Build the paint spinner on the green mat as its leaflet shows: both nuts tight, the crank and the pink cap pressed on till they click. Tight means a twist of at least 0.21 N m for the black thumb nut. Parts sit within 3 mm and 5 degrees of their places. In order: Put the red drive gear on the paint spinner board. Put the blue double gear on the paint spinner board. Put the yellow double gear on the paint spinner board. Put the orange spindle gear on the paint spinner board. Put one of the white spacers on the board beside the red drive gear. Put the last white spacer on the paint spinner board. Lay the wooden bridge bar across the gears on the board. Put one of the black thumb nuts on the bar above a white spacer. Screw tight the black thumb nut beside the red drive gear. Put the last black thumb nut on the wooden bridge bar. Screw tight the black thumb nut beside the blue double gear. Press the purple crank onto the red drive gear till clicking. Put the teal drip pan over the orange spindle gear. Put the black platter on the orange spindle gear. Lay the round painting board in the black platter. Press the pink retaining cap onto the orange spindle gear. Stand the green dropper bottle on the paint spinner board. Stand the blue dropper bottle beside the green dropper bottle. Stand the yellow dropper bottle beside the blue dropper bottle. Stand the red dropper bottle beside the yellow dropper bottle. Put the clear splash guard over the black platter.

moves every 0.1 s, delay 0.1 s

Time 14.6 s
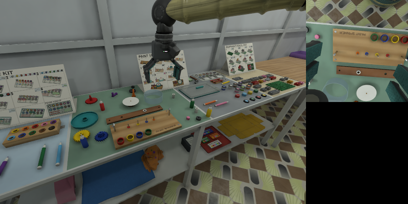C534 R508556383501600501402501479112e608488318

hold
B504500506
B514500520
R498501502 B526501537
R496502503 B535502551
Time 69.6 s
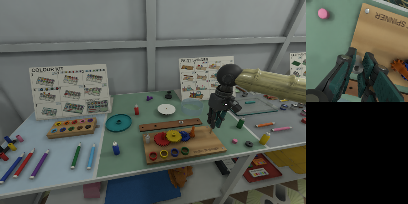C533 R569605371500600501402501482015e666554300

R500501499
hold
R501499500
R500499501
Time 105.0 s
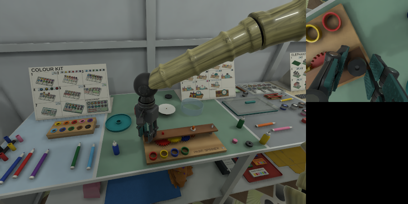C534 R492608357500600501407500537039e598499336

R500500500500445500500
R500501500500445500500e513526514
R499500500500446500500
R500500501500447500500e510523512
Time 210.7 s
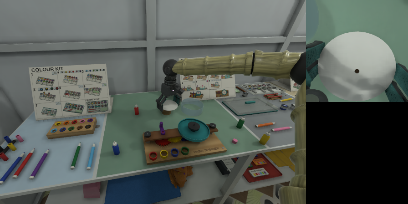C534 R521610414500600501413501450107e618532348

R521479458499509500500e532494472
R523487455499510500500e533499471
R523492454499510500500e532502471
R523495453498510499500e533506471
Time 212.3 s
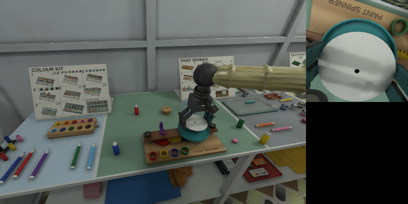C534 R545604367500600501402500482107e653538315

R499505500
R499505500
R499504500
R500502499
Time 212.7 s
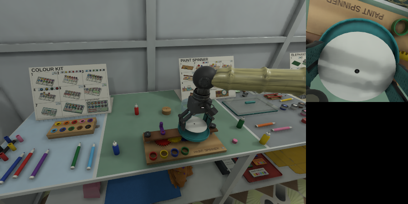C534 R545606367500600501402500482107e653539315

hold
hold
R499500500
hold
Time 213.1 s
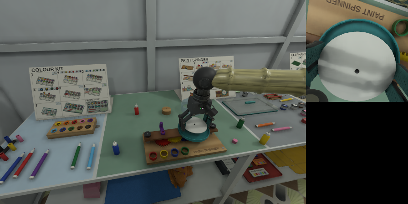C534 R545606367500600501402500482107e653539315

hold
R500502500
R500505500
R500505500
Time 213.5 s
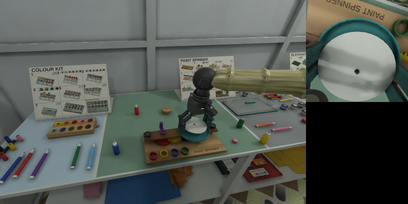C534 R545607367500600501402500482107e653539315

R499503500499500500510
hold
hold
hold
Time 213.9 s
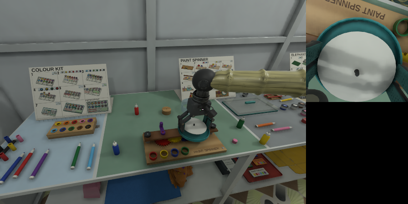C534 R545608367500600500402500482112e653539316

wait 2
R500487499
R503474499
R512466498e509501487
R524466497500500500460
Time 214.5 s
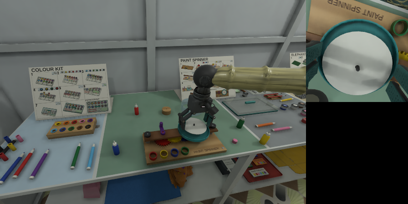C534 R546601367500600500402500482112e655538312

R539480495500500500460
R548495493500500499460
R550507492500500499460
R550514493500500499464
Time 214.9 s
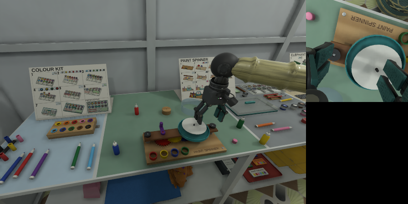C533 R561594365499600501402500482073e663547302

R550518493
R549520493
R546524493
R540528494
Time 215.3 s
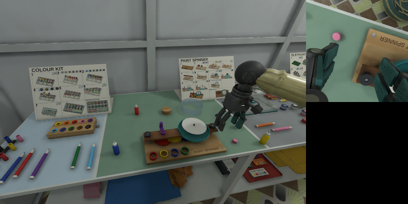C534 R582600362499600501402499482072e674571288

R527530495
R514527497
R505516499
hold
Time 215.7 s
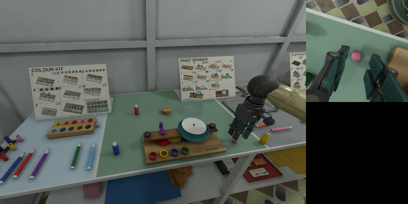C534 R595613360499600501402500482038e676589277

hold
hold
hold
R499505500499500500500
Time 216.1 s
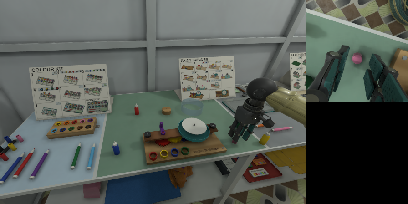C534 R595614360500600501402500482038e677589278

R497510501
R498515501
R499517500
R500513499
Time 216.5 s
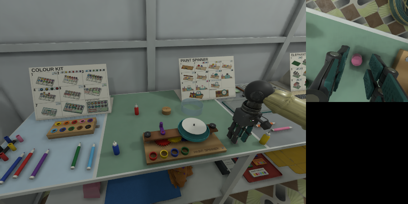C534 R594619360500600500402500482038e677590277

R499507500
R499502500
hold
R500500500500500500462
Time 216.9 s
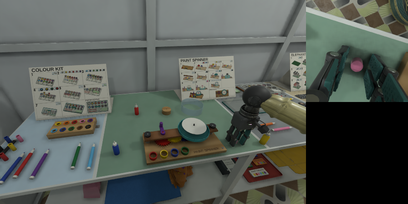C534 R594622360500600500402500482038e677590277

hold
hold
hold
hold
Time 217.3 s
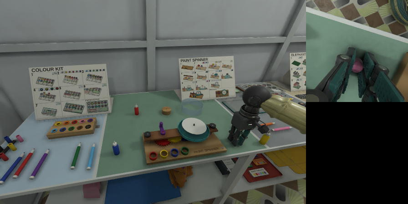C534 R594622360500600500402500482016e677590277

hold
R499487499
R497475500
R490464501
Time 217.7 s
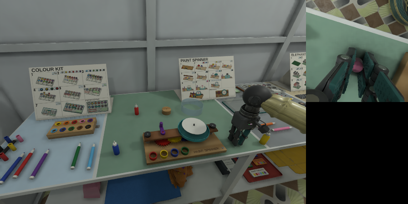C534 R594618360500600500402500482015e677589278

R482460502
R471462504
R462469505
R456478506
